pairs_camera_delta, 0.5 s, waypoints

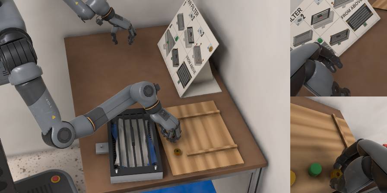R 94 153 1751, 1 75 67, 85 35 -40, 18, tips 17 30 123, 25 64 124, 6 64 125, -13 41 59. L -100 -251 2034, -1 74 67, -99 7 -9, 46, tips 17 -16 124, 26 -78 125, 6 -78 125, -15 -78 121. Base. Camera 1307, -1 -75 -66

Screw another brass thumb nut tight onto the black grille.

R: position x=-20 y=-39 z=-60 rotation rx=-0.2 ry=-21.1 rz=-18.8 grip=-15 thumb thumb_x=+1 thumb_y=+17 thumb_z=-5 index index_x=+0 index_y=-6 index_z=-1 middle middle_x=+0 middle_y=-9 middle_z=-4 ring ring_x=+0 ring_y=+2 ring_z=-2 | L: position x=+0 y=+0 z=+0 grip=+1 thumb thumb_x=+0 thumb_y=+1 thumb_z=+0 index index_x=+0 index_y=+0 index_z=+0 middle middle_x=+0 middle_y=+0 middle_z=-1 ring ring_x=+0 ring_y=+0 ring_z=+0 | base forward=+0 left=+0 turn_left=+0.0
